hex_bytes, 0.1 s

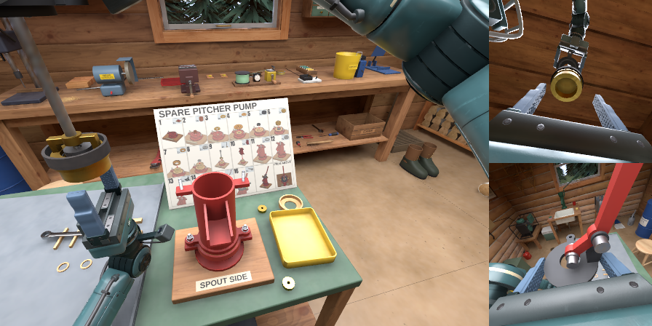R -219 -6 251, -88 39 -28, -30 1 95, 92. L -228 205 262, 0 -100 0, -25 0 97, 90. Base. Head -11 34. Camera 506, 0 57 82, 100 0 0

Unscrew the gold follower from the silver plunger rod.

7BD8028208008008003F78008008008008008002E9800800800800800
